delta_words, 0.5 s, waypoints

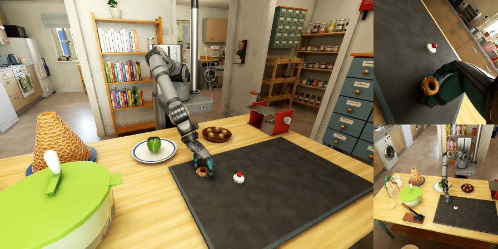R 56 405 492, 0 100 0, 69 0 -72, 54, tips 13 6 105, 18 73 106, 3 72 105. Base. Camera 433, 0 41 91, 100 1 0

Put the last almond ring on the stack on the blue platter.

R down 6 tipaway 0 close 18t500505500i500496500m500495500 B500500500
